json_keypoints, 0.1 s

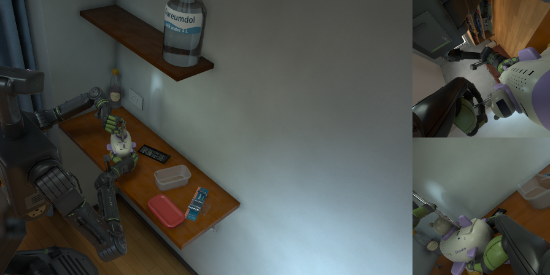R 463 20 80, 44 88 -20, 89 -45 -1, 73, tips 16 3 125, 21 92 126, 4 90 125, -12 85 121, -28 104 102. L 472 21 214, 46 -86 -20, 88 46 3, 0, tips 17 -37 107, 19 -54 107, 6 -45 62, -10 -43 56, -22 -42 51. Base. Camera -292 -1062 1271, 61 49 -62, 71 -70 14
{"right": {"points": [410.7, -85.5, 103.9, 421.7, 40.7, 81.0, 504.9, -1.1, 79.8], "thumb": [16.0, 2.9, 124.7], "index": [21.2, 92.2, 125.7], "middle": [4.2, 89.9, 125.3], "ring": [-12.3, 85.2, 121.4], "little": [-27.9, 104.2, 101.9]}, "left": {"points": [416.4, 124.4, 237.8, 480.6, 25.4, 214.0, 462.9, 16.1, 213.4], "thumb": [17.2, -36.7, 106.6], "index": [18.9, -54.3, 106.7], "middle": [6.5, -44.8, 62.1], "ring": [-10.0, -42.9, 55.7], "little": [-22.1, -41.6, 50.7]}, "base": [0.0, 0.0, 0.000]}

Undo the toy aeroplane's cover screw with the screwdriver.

{"right": {"points": [410.4, -85.1, 104.5, 428.0, 37.7, 81.3, 498.1, 2.5, 80.7], "thumb": [20.0, 56.9, 111.7], "index": [20.1, 55.3, 121.6], "middle": [5.9, 69.8, 122.1], "ring": [-12.3, 85.0, 121.4], "little": [-28.1, 104.8, 101.3]}, "left": {"points": [394.1, 110.2, 231.8, 480.7, 29.6, 209.0, 465.4, 16.0, 208.3], "thumb": [19.9, -54.2, 96.6], "index": [23.4, -35.8, 90.7], "middle": [6.4, -44.8, 62.2], "ring": [-10.1, -42.9, 55.4], "little": [-21.7, -41.6, 50.9]}}
